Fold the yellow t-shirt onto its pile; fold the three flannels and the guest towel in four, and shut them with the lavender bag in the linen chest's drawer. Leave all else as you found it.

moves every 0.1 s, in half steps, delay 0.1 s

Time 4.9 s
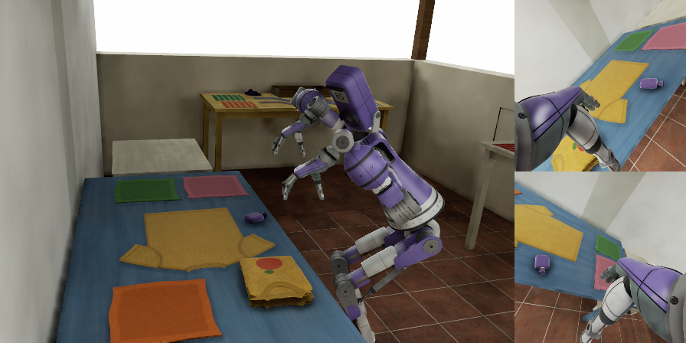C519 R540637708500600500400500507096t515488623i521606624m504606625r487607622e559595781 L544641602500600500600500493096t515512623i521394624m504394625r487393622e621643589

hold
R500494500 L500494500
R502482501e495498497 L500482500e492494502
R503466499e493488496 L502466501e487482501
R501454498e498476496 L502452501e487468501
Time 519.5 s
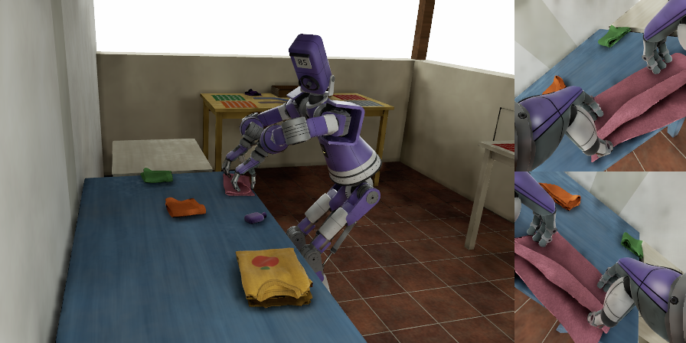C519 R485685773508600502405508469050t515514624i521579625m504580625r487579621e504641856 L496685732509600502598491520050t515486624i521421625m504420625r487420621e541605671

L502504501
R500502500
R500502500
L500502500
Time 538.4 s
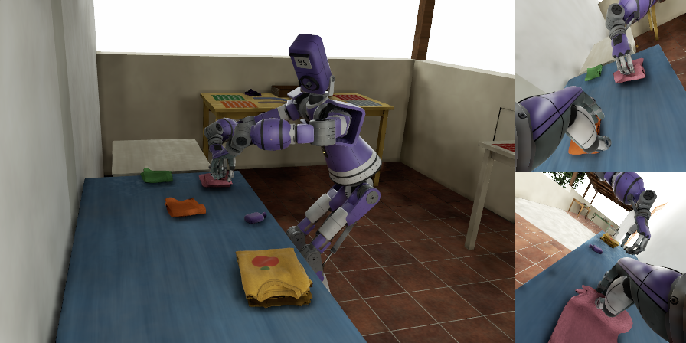C519 R469676745506596475524474407004t512542622i520560625m503562625r487557622e498643839 L475656682500600500573500431036t514479624i521428625m504428626r487427621e563601658

R491500528488500497500 L492500531
R493502529488500497500 L492500531
R492506531488500497500e511508527 L491500532e486488507
R492508533486500496500 L492500533
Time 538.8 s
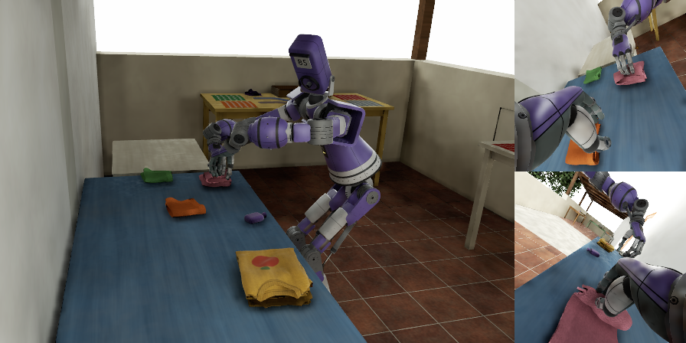C519 R468676751508594466524465409004t512542621i520560625m503562625r487558622e501645845 L473656689500600500573500431036t514479624i521428625m504428626r487427621e561600659

R493512532486500496500 L492498531
R493514529488498497500 L492500531
R493514529491498496500 L491500528
R494516527491500496500 L492500526
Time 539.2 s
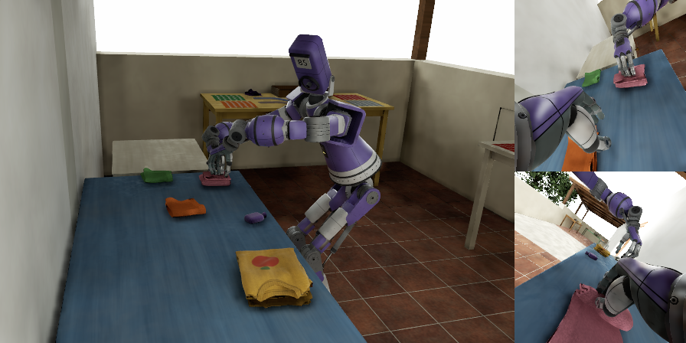C519 R467678756511590458524457413004t512543621i520560625m503562625r487558622e504647848 L472656695500600500573500431036t514479624i521428625m504428626r487427621e559599660

R495518526492502497500m501488495 L494500523
R496518521494500498500 L496500521
R497514515 L497500515
R496512509498500499500 L496500509
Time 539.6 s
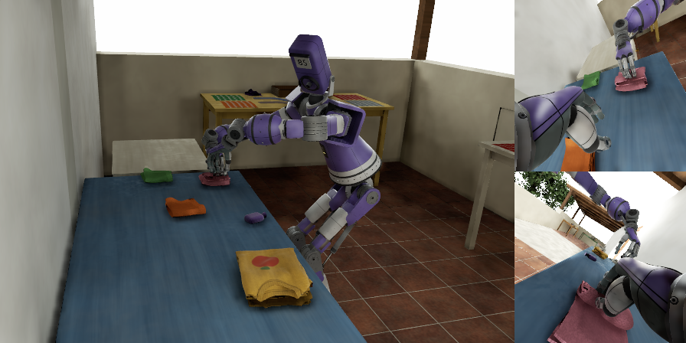C519 R466682762512588454523452415003t512543621i520560625m504562626r487558622e507650851 L470656700500600500573500431036t514479624i521428625m504428626r487427621e556598661

hold
L499500502498500499500
R500500500
L500500500500500500500
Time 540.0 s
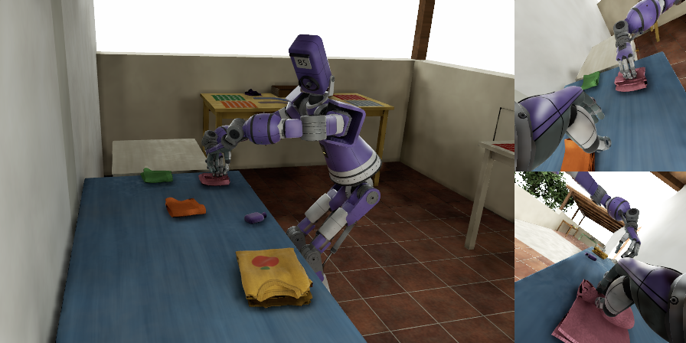C519 R465682762512588453522452415003t512543621i520560625m504562626r487558622e507651851 L470656701500600499573499431036t514479624i521428625m504428626r487427621e556598662

Rt506526487
Rt505516493i500487495m501493497r500501499
R500498500t503498500i500498498m501501498r500507499
R500496500t502485503i500507500m500506500r500509499
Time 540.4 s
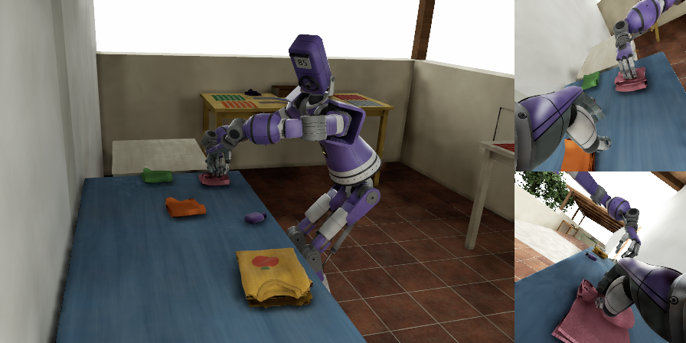C519 R465682762512588453522452415005t513542622i521561625m504563625r487560622e507651851 L470656701500600500573500431036t514479624i521428625m504428626r487427621e556598662

R500496500t502482503i500508500m500506500r500509500
R500496500t502483502i500508501m500505501
R500494500t501493501i500503501m500502500
Rt500499500
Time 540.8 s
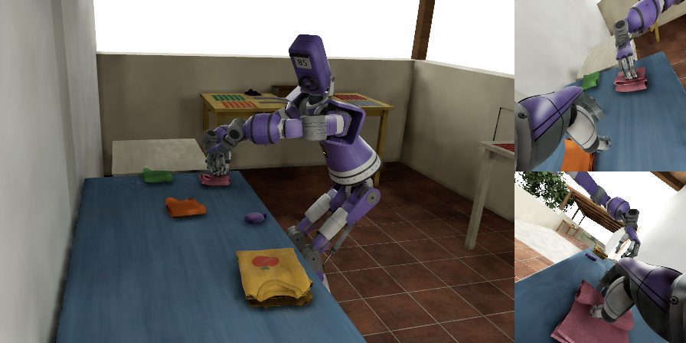C519 R465681762512588453522452415031t515523625i521570626m504569626r487569622e507650851 L470656701500600500573500431036t514479624i521428625m504428626r487427621e556598662

R501496503t500502500i500499500
hold
R499498502
R499498502502500501500
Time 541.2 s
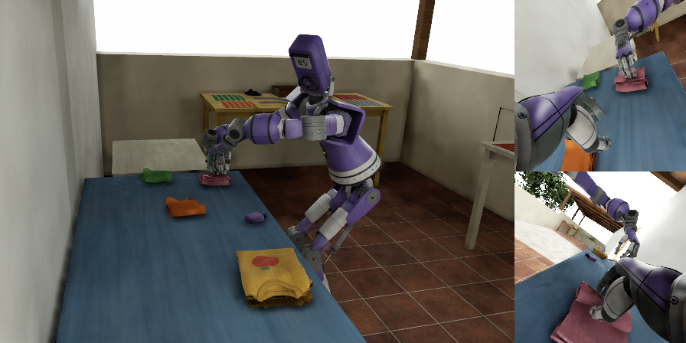C519 R465681763512588453522452415029t515525625i521568626m504569625r487569622e507650851 L470656701500600500573500431036t514479624i521428625m504428626r487427621e556598662

R499498502
R499500504
R498500503
R498500503
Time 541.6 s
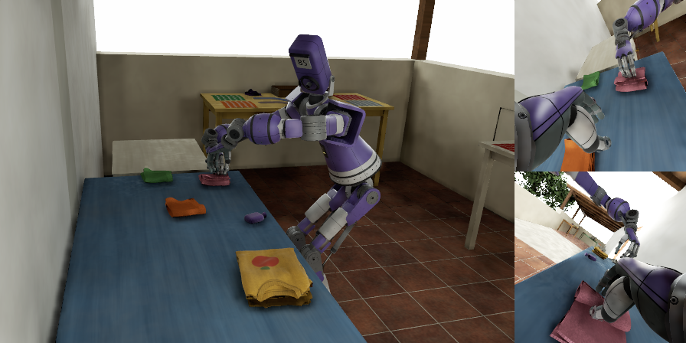C519 R465681763512588454522453415029t515525625i521568626m504569625r487569622e507650852 L470656701500600500573500431036t514479624i521428625m504428626r487427621e556598662

R498500503502500501500
R497500508511500502500
R495500511520500506500
R493500514528500509500
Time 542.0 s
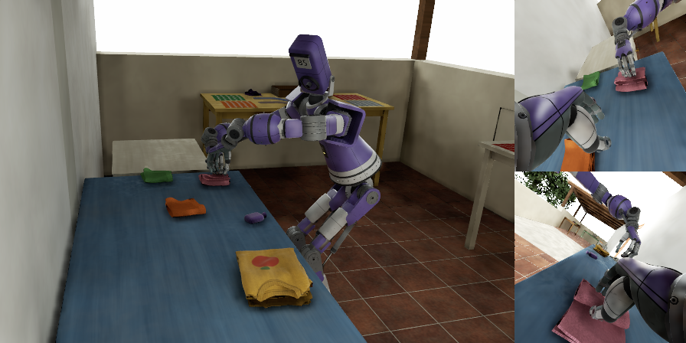C519 R464681765510591461523459412029t515525625i521568626m504569625r487569622e505648852 L470656701500600500573500431036t514479624i521428625m504428626r487427621e556598662

R491502518532500509500e481462504
R489502524529500507500
R488502528523500506500
R489502531517500504500
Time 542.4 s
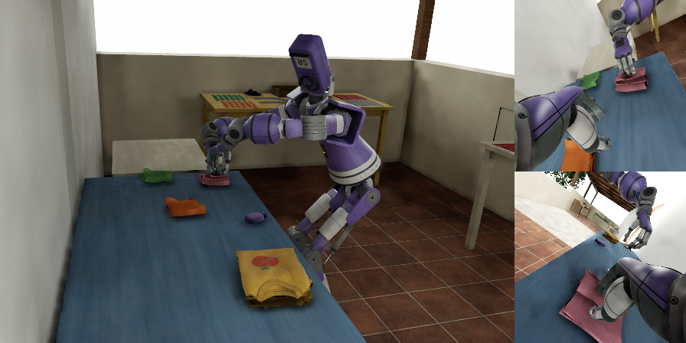C519 R462682771505598480525479405029t515525625i521568626m504569625r487569622e502641853 L470656701500600500573500431036t514479624i521428625m504428626r487427621e556598662

R486500536512500503500
R486504539511500502500
R488504540508500503500
R488502536506500502500
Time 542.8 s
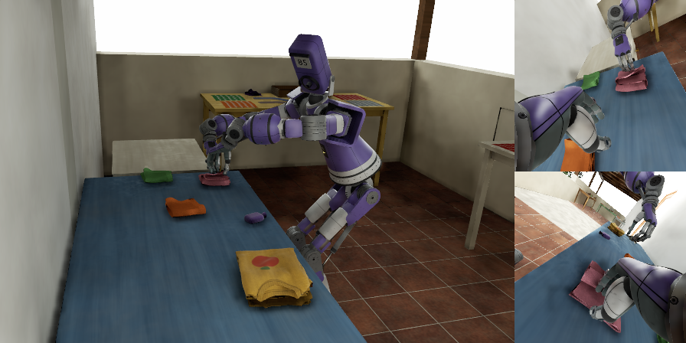C519 R459682779503599487525487404029t515525625i521568626m504569625r487569622e503639856 L470656701500600500573500431036t514479624i521428625m504428626r487427621e556598662

R491500532506500502500
R492494526
R496488524504502501500
R498480521504506501500
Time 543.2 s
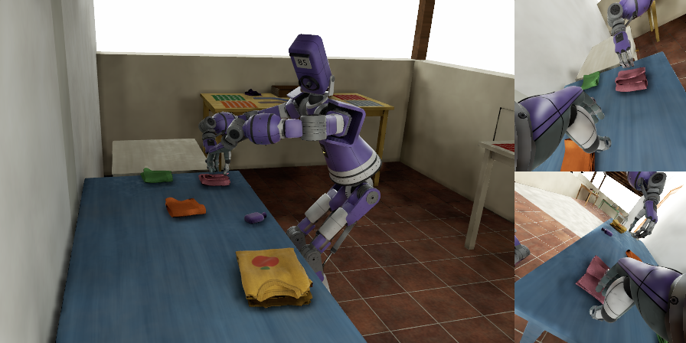C519 R458681785502600491525491404029t515525625i521568626m504569625r487569622e503637859 L470656701500600500573500431036t514479624i521428625m504428626r487427621e556598662

R498472521506510502500
R502464518504512501500
R505460518502514501500
R506460513502514501500e507476526
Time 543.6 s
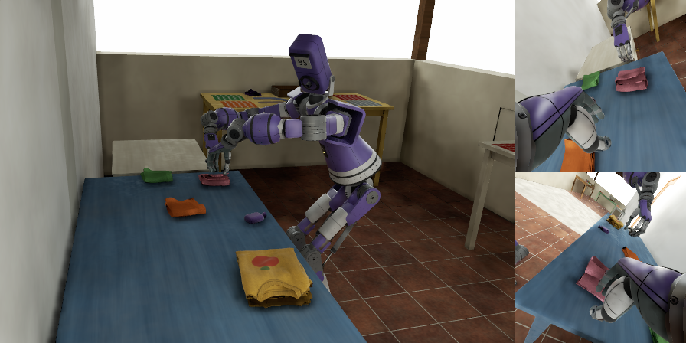C519 R458675789501600494518494402029t515525625i521568626m504569625r487569622e504635862 L470656701500600500573500431036t514479624i521428625m504428626r487427621e556598662

R505460511503512499500
R506466506501510498500
R505476503500508500500
R503486502
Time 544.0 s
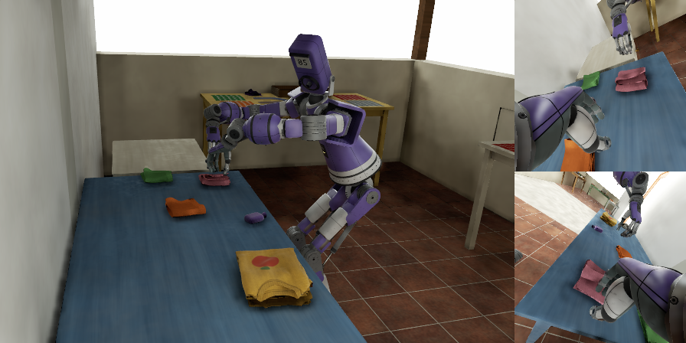C519 R459667791500600495509495401029t515525625i521568626m504569625r487569622e506630867 L470656700500600500573500431036t514479624i521428625m504428626r487427621e556598662

hold
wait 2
R500500486500498500500t500506500i500493500m500494500r500494500 L502500497
R501500469501494498500t500512500i500488500m500489500r500488500 L503500492
R503500449503492499500t500506499i500496499m500499500r500494500 L502500487
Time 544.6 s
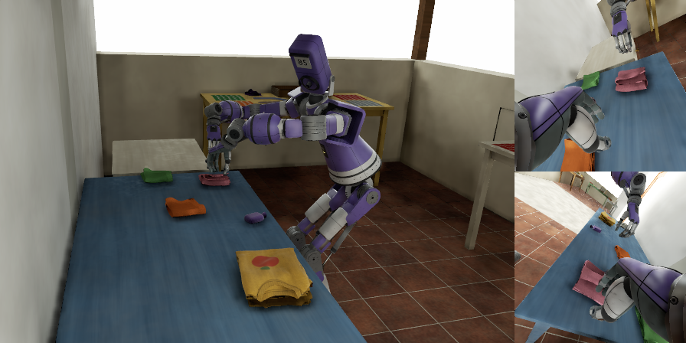C519 R459666789500600495509495401023t515528625i521565626m504566625r487566622e504630865 L470656700500600500573500431036t514479624i521428625m504428626r487427621e556598661

R505500438504492501500t501516495i500491497m500495498r500494500 L503500485
R507498428506490502500t500503500i500497500m500496500 L505500482
R508500423509490501500t500505498i500496499m500497499 L506500480
R509500422509490501500t501513495i499491497m500496498e469490431 L505500482
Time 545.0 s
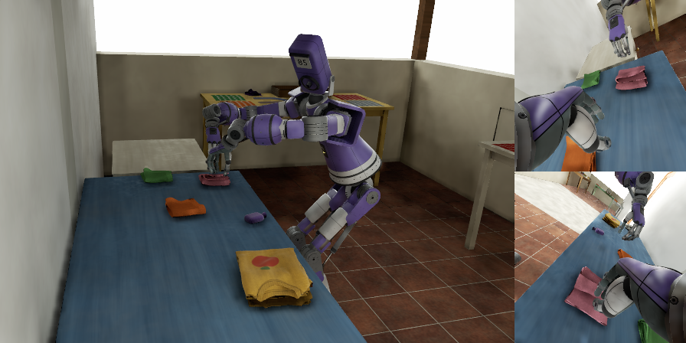C519 R460666775500600499516499401004t516539623i521557625m504559625r487558622e498631853 L471656697500600500573500431036t514479624i521428625m504428626r487427621e558599661

R509500422509490501500t499498501i500500501m500498500 L504500483
R508504423509492504500t500504499i500497499m500498500 L504500483
R511514426512494503500t500497501i501500500m500501501 L504500483
R513532427514494504500t500498501 L506500484
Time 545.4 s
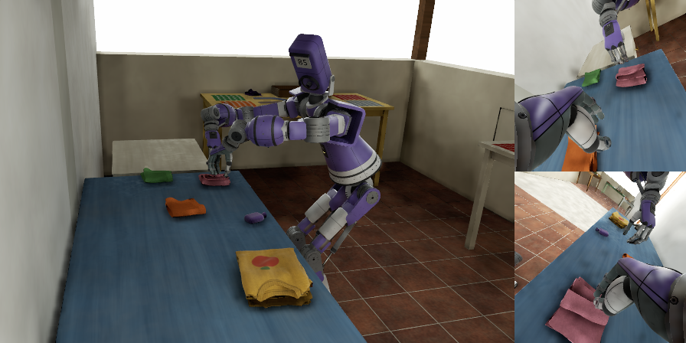C519 R462667759499600506523506403000t515542622i521554624m504556624r487557622e493629837 L472656693500600500573500431036t514479624i521428625m504428626r487427621e559600660

R509548439512494503500t500501500i500499500m500500501 L503500488
R507558464t501511496i499493498m500497499 L502500494
R504558486t503521490i499488495m500493497 L499500497
R500548500t500494502i500504501m500500501 L500500500
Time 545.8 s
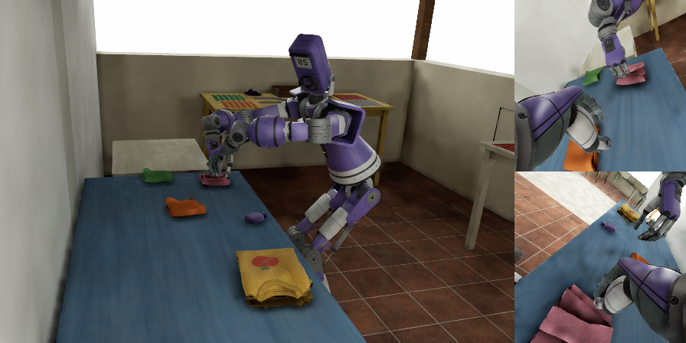C519 R464677749498599513526514404000t515544622i521553624m504556624r487557622e493633828 L473656691500600500573500431036t514479624i521428625m504428626r487427621e560600659

R500536500501500503500
R500520500i500503501m500503502
R500508500500500500500
hold
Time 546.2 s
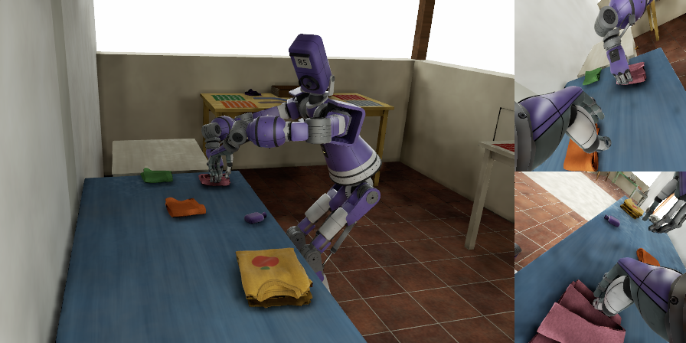C519 R464684749496599514526514404004t515538624i521557625m504556626r487557622e494635828 L473656691500600500573500431036t514479624i521428625m504428626r487427621e560600659

R500500500
hold
Rt500499501
hold
R500502500
R500504500
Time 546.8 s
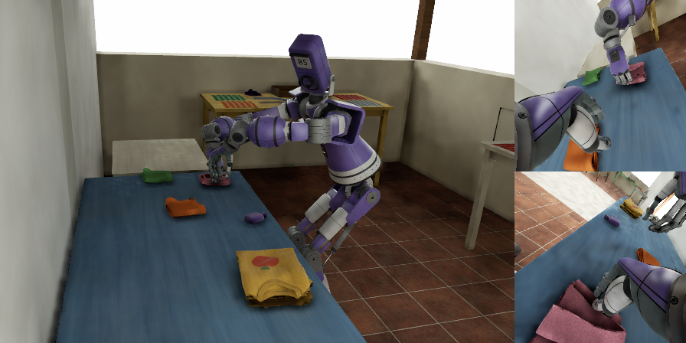C519 R464684749497599513526514404005t515537625i521557625m504557626r487557622e494635827 L473656691500600500573500431036t514479624i521428625m504428626r487427621e560600659

hold
R499504502
R499504502
R499504502t500499500
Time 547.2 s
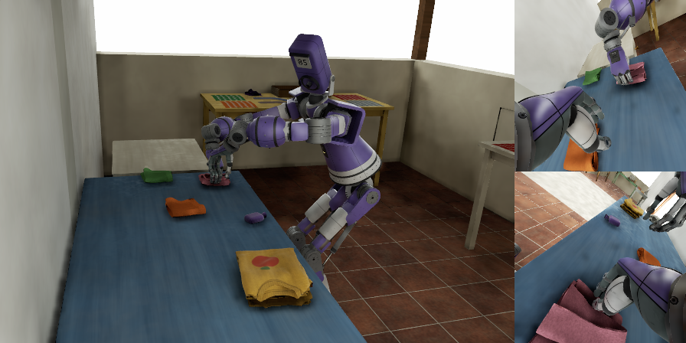C519 R464685749497599513526514404005t515537625i521557625m504557626r487557622e494636827 L473656691500600500573500431036t514479624i521428625m504428626r487427621e560600659

R500504500
hold
Rt500499500
R501502503
hold
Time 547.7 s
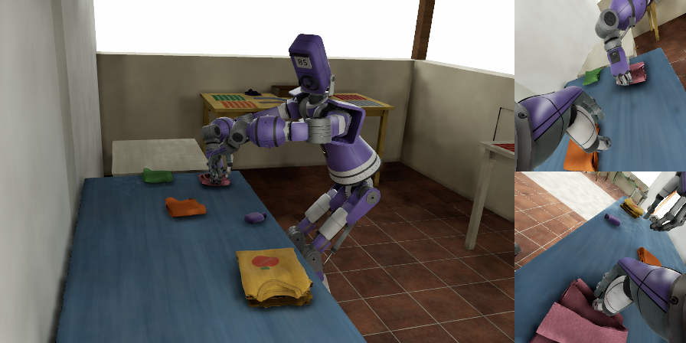C519 R464685749497599513526514404004t515537624i521557625m504557626r487557622e494636828 L473656691500600500573500431036t514479624i521428625m504428626r487427621e560600659

R499504502t500495500i500503500m500503500r500503500
R498502503t500497500i500501500m500501500r500501500
R498502506t500491500i500506500m500505500r500505500
R497502508t500494500i500502500m500501500r500501500
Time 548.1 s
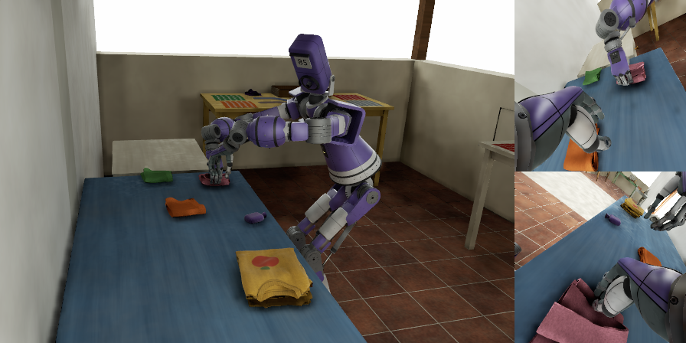C519 R463685750497599514526514404008t515536624i521558625m504558626r487559622e494636828 L473656691500600500573500431036t514479624i521428625m504428626r487427621e560600659

R498502506t500489500i500506500m500506500r500506500
R498500506t500494500i500502500m500502500r500502500
R498500506t500490500i500506500m500507500r500506500
R497502508t500494500i500502500m500503500r500502500
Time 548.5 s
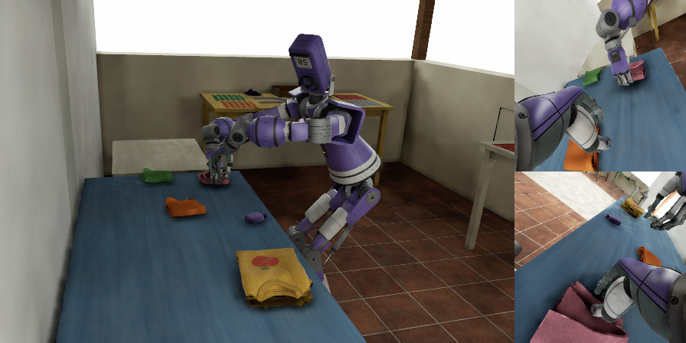C519 R463685751497599514526514404021t515527624i521563625m504563626r487564622e494636829 L473656691500600500573500431036t514479624i521428625m504428626r487427621e560600659

R498502506t500491500i500506500m500506500r500506500
R498502506t500495500i500503500m500503499r500503500
R498500506t500492500i500506500m500506500r500506500
R498500506t500495501i500503500m500503500r500503500
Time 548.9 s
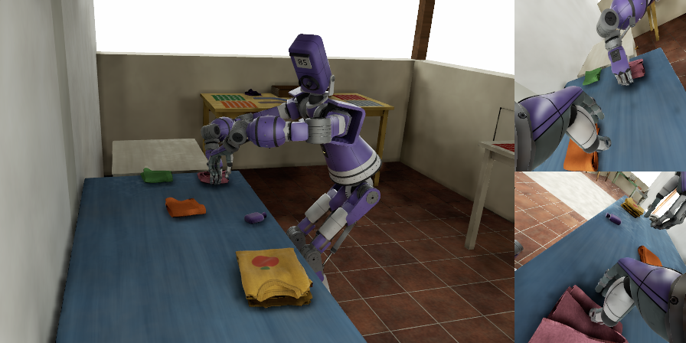C519 R463686752497599514526514404034t515519623i521569625m504569625r487569622e494636830 L473656691500600500573500431036t514479624i521428625m504428626r487427621e560600659

R498502506t500493500i500506500m500506500r500506500
R498502506t500496501i500503500m500503500r500503500
R498502506t500494500i500506500m500506500r500506500
R498502506t500497500i500503500m500503500r500503500
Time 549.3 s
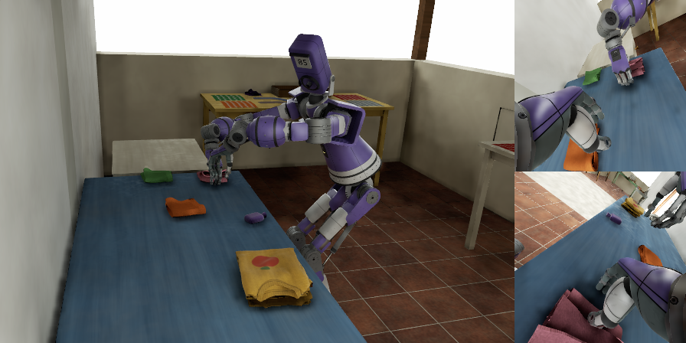C519 R462686754497599513526514404046t515513624i521574625m504575625r487575622e494636831 L473656691500600500573500431036t514479624i521428625m504428626r487427621e560600659

R498504506t500495500i500505500m500505500r500505500
R498502506t500497500i500502500m500502500r500502500
R498502506t500494500i500505500m500505500r500505500
R498502506t500498500i500502500m500502500r500502500
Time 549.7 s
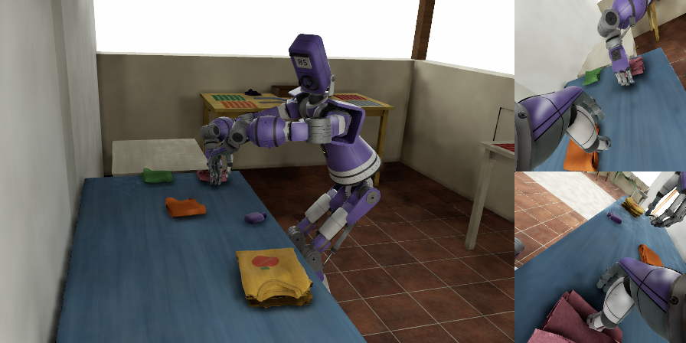C519 R462686755497599514526514404055t515509624i521579625m504579625r487579622e494637832 L473656691500600500573500431036t514479624i521428625m504428626r487427621e560600659

R498502506t501494500i500506500m500506500r500506500
R498500506t501498500i500502500m500502500r500502500
R498502506t501493500i500506500m500506500r500506500
R498502506t500497500i500502500m500501500r500502500
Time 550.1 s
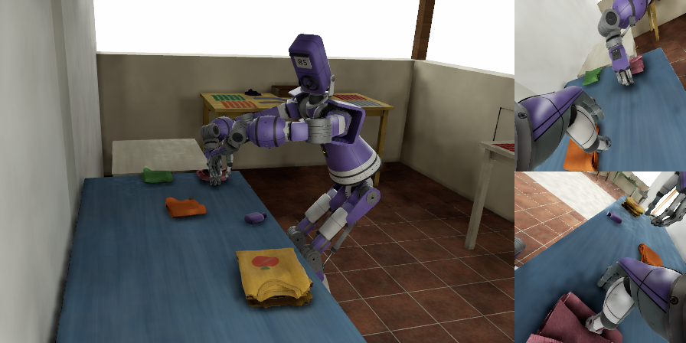C519 R462686756497599514526514404063t515505624i521584625m504584625r487584622e495637833 L473656691500600500573500431036t514479624i521428625m504428626r487427621e560600659

R498502506t500493499i500506500m500506500r500507500
R498500506t500497500i500502500m500502500r500502499
R497502508t500493499i500506500m500507500r501506499
R497502508t500497500i500502500m500502500r501501500
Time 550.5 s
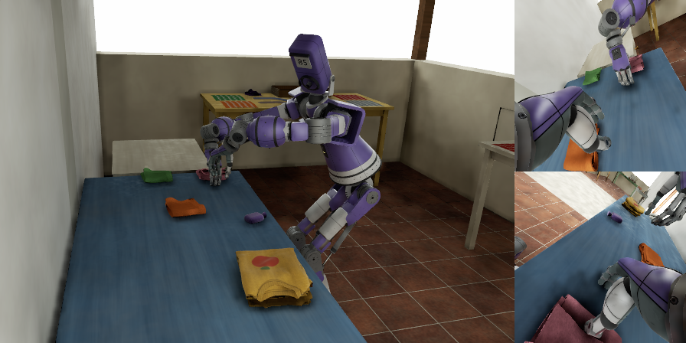C519 R461686757497599514526514404074t515500624i521589625m504589625r487589622e495637834 L473656691500600500573500431036t514479624i521428625m504428626r487427621e560600659

R498502506t500493500i500507500m500507500r500507500
R498502506t500497500i500502500m500502500r500501500
R498502506t500494500i500506500m500507500r500506500
R498502506t500498500i500502500m500505500r500502500
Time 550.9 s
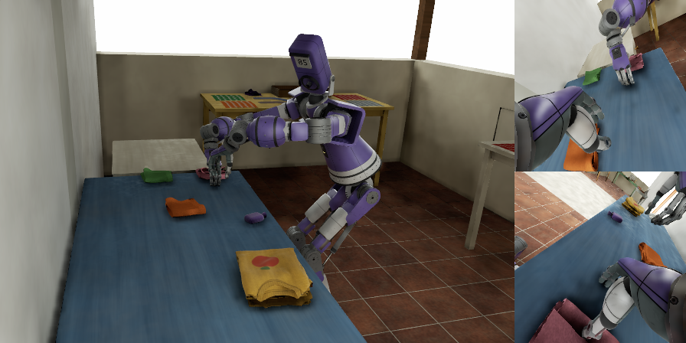C519 R461686759497599513526514404085t515494624i521594625m504594625r488594622e495637835 L473656691500600500573500431036t514479624i521428625m504428626r487427621e560600659

R498502506t500495499i500506500m501510500r500507500
R498502506t500499500i500503500m501507500r500502500
R498502506t500496499i500506500m501512500r500506500
R498502506t500499500i500502500m500507500r500501500
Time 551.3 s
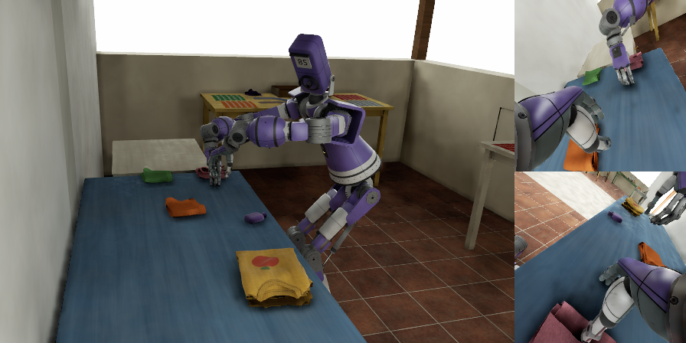C519 R461686760497599513525513404095t515490624i521600625m504601625r488600622e495637836 L473656691500600500573500431036t514479624i521428625m504428626r487427621e560600659

R498504506t500497499i500505499m500511499r500506500
R498504506m500509499r500505500
Rt500499500
Rm499505499
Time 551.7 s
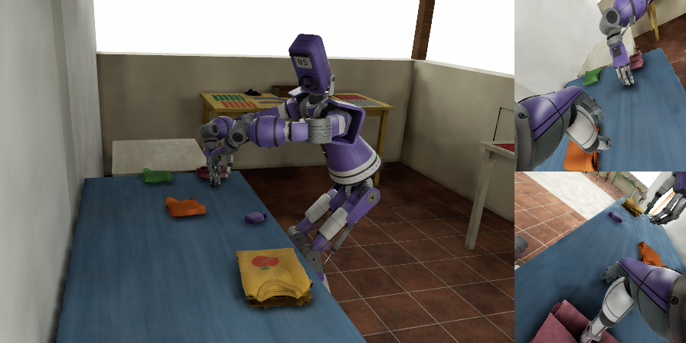C519 R460686761497599513525513404096t515488623i522605624m505610625r487606622e495637837 L473656691500600500573500431036t514479624i521428625m504428626r487427621e560600659

Rm499502500
Rm499500500
R500502500m500499500
Rm500498501
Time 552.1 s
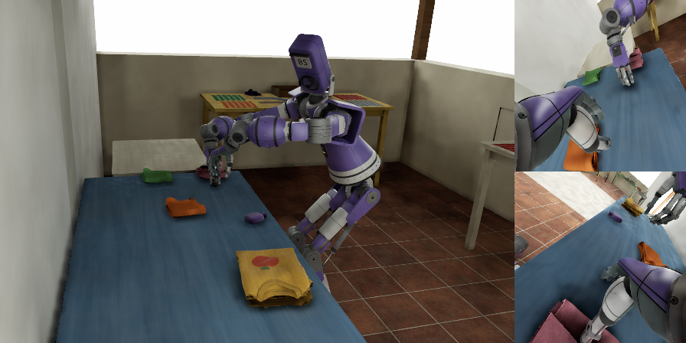C519 R460686761497599513526513404096t515488623i522606624m504612624r487607622e495637837 L473656691500600500573500431036t514479624i521428625m504428626r487427621e560600659

Rm500497501
Ri499500500m500495501r500499500
R499502502t500502501i499498501m500492501r500497500
R499502504t500504501i500499500m500493501r500499500
R498500506t500504501i500496501m500492501r500496500
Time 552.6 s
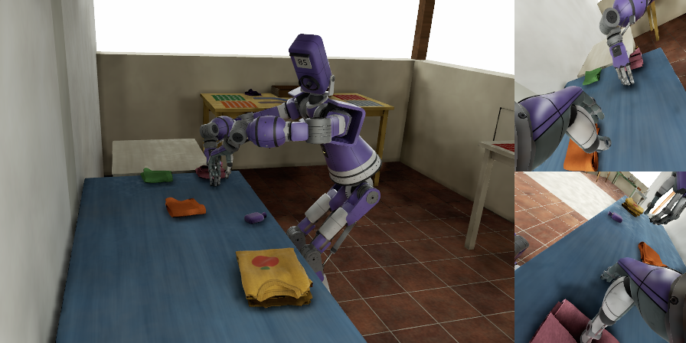C519 R460686762497599513526513404096t515489623i521604625m504607625r488605622e495637837 L473656691500600500573500431036t514479624i521428625m504428626r487427621e560600659

R498500506t500504501i500496501r500496500
R498498506t500505500i500495500m500495500r500496500
R498498506t500504500i500496500m500495500r500496500
R498498506i500496500m500495500r500496500
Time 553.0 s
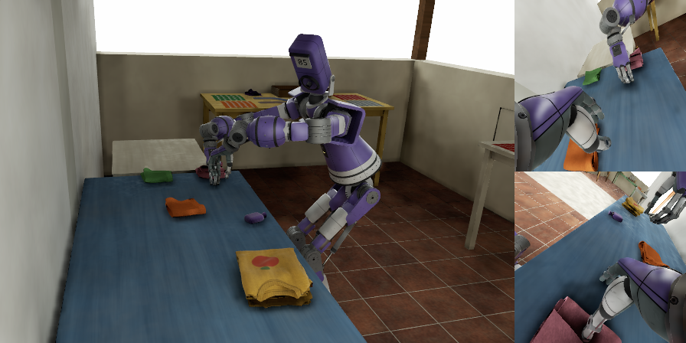C519 R460686763497599513526514404091t515494624i521599625m504601625r488601622e495637838 L473656691500600500573500431036t514479624i521428625m504428626r487427621e560600659

R498498506t500502500i500496500m500495500r500496500
R498498506t500505499i500495500m500495500r500496500
R498498506t500501499i500496500m500495500r500495500
R498498506502500501500t500504500i500495500m500495500r500495500
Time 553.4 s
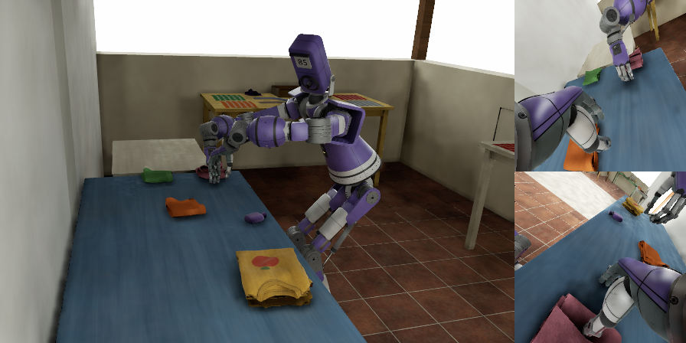C519 R460686764497599514526514404079t515499624i521593625m504594625r488595622e496636839 L473656691500600500573500431036t514479624i521428625m504428626r487427621e560600659

R499498504t500502500i500499500m499500500r500495500
R499498504t500512501i500495501m500498500r500494500
R498498506t500502500i500497500m500497500r500498500
R498498506t500504500i500496500m500495500r500495500
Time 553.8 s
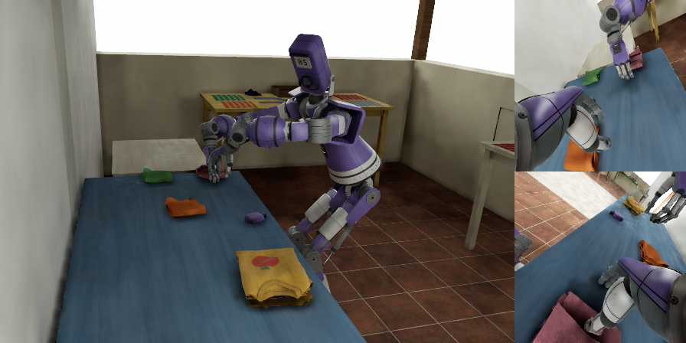C519 R459685765496599514525515404068t515506625i521588626m504591625r488588622e496636839 L473656691500600500573500431036t514479624i521428625m504428626r487427621e560600659

R497498505t500502499m500495500r500495500
R497500505t500503500i500496500m500495500
R498500506t500504500i500496500m500495500r500495500
R498500506502500501500t500505500i500496500m500495500r500495500
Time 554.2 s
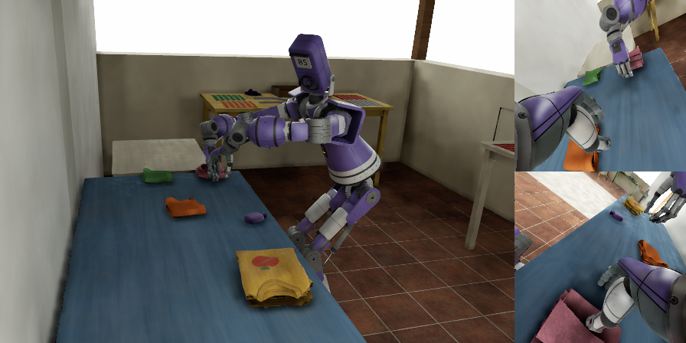C519 R459685766496599514525515404062t515508624i521585626m504585625r488584622e496636840 L473656691500600500573500431036t514479624i521428625m504428626r487427621e560600659

R498498506i500496500m500495500r500495500
R498498506t500504500i500495500m500495500r500495500
R498498506t500505500i500495500m500495500r500495500
R497500508i500495500m500495500r500495500
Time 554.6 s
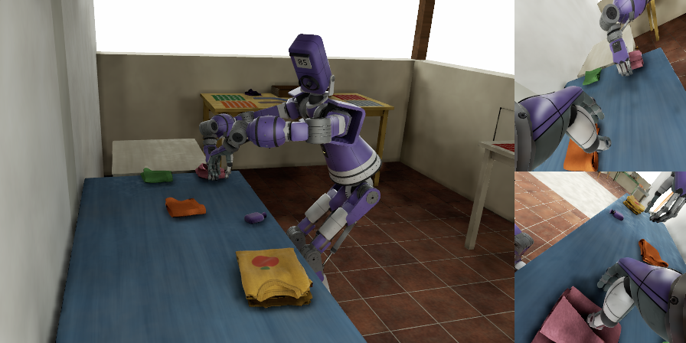C519 R459685768496599515525516405049t515514624i521578626m504578625r488577622e496636841 L473656691500600500573500431036t514479624i521428625m504428626r487427621e560600659

R497500508t500504500i500494500m500495500r500496500
R498500506503500499500t500504500m500496500
Rt500504500m500497500
R500500500500500500500i500497500r500497500
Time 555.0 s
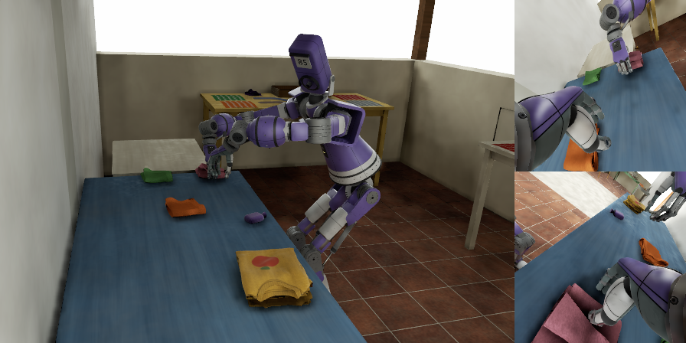C519 R458684769496599516525517405039t515519624i521573626m504573625r488573622e496635841 L473656691500600500573500431036t514479624i521428625m504428626r487427621e560600659

Rt501514497i500491498m500495499r500494500
Rt500504499i500497499m500499499r500498500
Rt500499500i500503500m500501500r500503500
hold
